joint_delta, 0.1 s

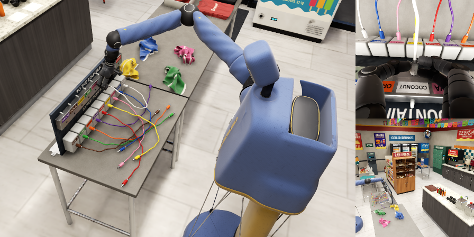R joints 106 37 -117 83 -66 4 51, 955 -312 230, 23 -2 -97, 6 100 0, 13, tips 0 -19 158, 15 16 160, -15 17 159. Torso joints 763. Base. Camera 150 1082 1547, 16 -69 -71, -95 -30 8

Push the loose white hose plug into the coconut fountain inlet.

R500499500499499501499514t500494501i500509500m500505501 B500500500
